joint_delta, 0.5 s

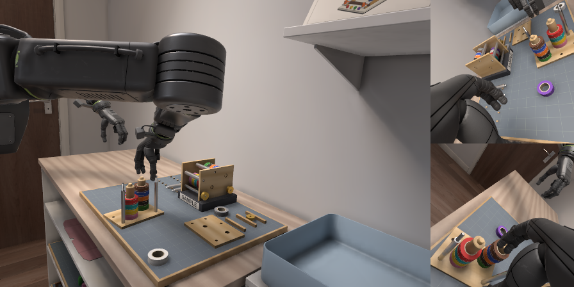R joints 94 57 -109 123 102 -42 -32, 393 -108 162, 1 1 -100, 4 100 1, 53, tips 13 6 105, 20 72 106, 6 72 105, -9 34 55, -18 33 50. L joints 80 75 -87 122 93 -50 -15, 440 217 190, 0 0 -100, -53 85 0, 53, tips 12 -6 104, 20 -72 105, 6 -72 105, -8 -34 56, -18 -33 50. Torso joints 728. Base. Camera 19 -768 401, 67 71 -20, 73 -68 6

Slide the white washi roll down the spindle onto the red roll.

R427763446558431545429499i500500500m500500500r500500500l500500499 L500499500499500499500499t500500500i500500500m500500500r500500500l500500500 B500500500
